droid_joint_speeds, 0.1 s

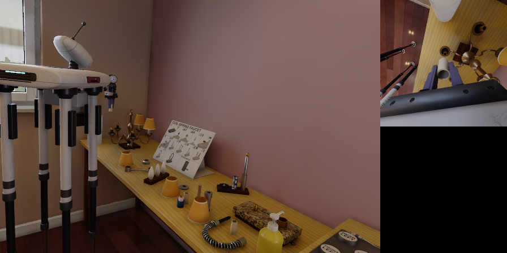R joints -54 114 73 98 64 103 53, 704 -3 352, 0 2 -100, 97 -23 0, 26. Torso joints 667. Base. Camera -1240 -836 637, 98 9 -19, 11 -99 9

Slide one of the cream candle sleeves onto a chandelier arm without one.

[0.23, -0.12, 0.24, -0.37, 0.23, -0.04, 0.27, 0.79, 0.000, 0.000, 0.000, 0.00]
